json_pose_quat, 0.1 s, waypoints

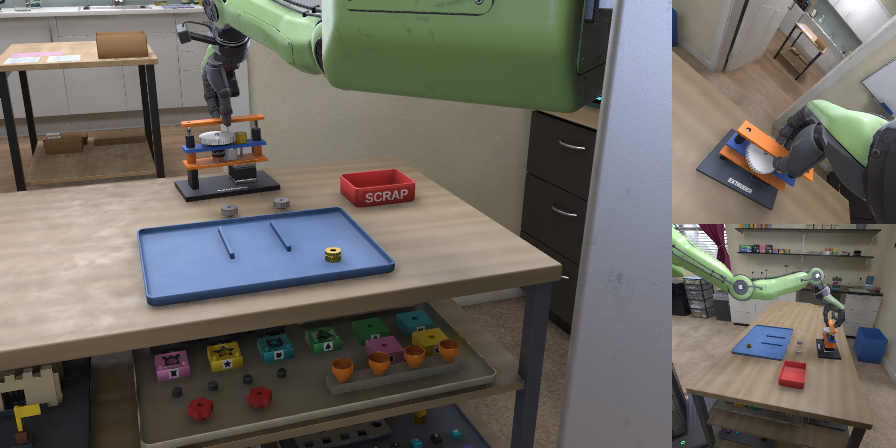R 680 -450 993, -5 -8 -100, 83 -55 0, 17, tips 15 30 124, 24 62 125, 7 62 125, -10 40 62. Base. Camera -135 445 1245, 51 -78 -36, -84 -54 -1
{"arm": {"position": [0.680, -0.450, 0.993], "rotation": [0.023, 0.880, 0.473, -0.039], "gripper": 0.017, "thumb": [0.015, 0.030, 0.124], "index": [0.024, 0.062, 0.125], "middle": [0.007, 0.062, 0.125], "ring": [-0.010, 0.040, 0.062]}, "base": [0.000, 0.000, 0.000]}

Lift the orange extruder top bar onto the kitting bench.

{"arm": {"position": [0.680, -0.450, 1.005], "rotation": [0.019, 0.881, 0.471, -0.038], "gripper": 0.003, "thumb": [0.016, 0.042, 0.121], "index": [0.023, 0.056, 0.123], "middle": [0.006, 0.056, 0.123], "ring": [-0.010, 0.040, 0.060]}}
